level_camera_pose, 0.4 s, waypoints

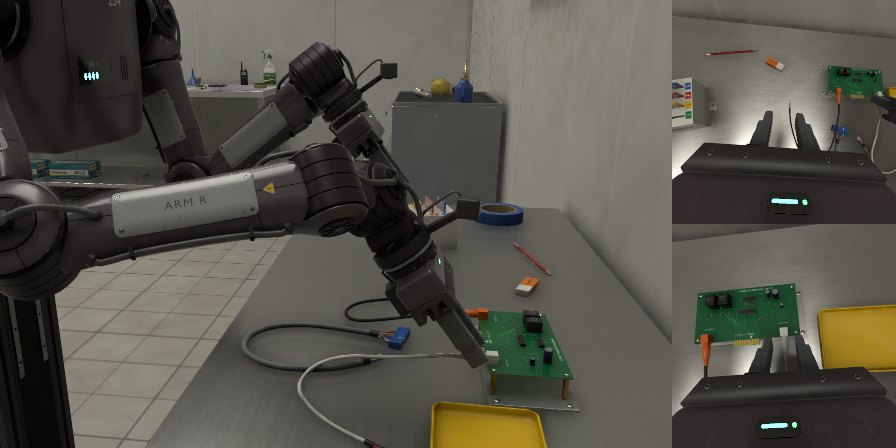R 157 330 637, 58 81 -8, -14 0 -99, 32. L 97 201 923, 60 79 -9, -14 0 -99, 32. Camera 1201, 0 28 96, 100 0 0
R539583409558581492486500401032 L524550481560579491486500401032

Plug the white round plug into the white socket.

R531566410
